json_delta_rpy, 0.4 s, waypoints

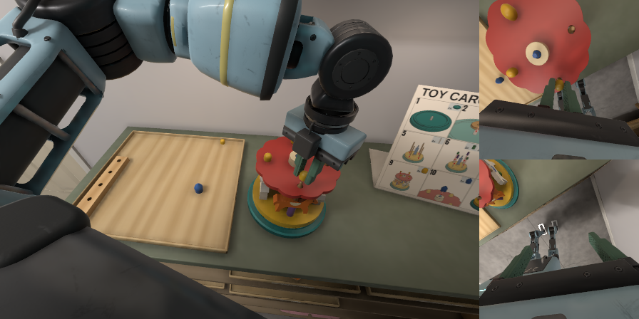R 300 -246 364, 0 0 -100, 0 -100 0, 110. L 448 9 202, 0 0 -100, -48 -88 0, 17. Base. Head 23 46. Camera 175 31 492, 64 27 -72, 39 -92 0

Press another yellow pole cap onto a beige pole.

{"left": {"position": {"x": -3.2, "y": 1.8, "z": -8.3}, "grip": 0.07}}
